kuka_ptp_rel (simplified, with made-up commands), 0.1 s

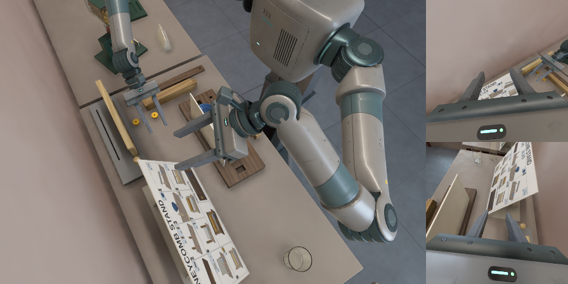R joints 88 55 -110 113 -73 31 -37, 563 -135 271, 12 69 -71, 98 -18 -1, 51. L joints 83 44 -47 125 -107 87 39, 618 135 602, 63 -44 -64, -58 -82 0, 73. Torso joints 925. Base. Camera 728 370 1178, -28 -32 -91, -76 65 1

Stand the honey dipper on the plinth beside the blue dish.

R: PTP_REL {A1 -1.94, A2 -1.31, A3 1.64, A4 -4.31, A5 2.58, A6 1.43, A7 -4.09}
L: PTP_REL {A1 0.75, A2 -0.14, A3 0.04, A4 -0.47, A5 0.55, A6 0.30, A7 -0.07}
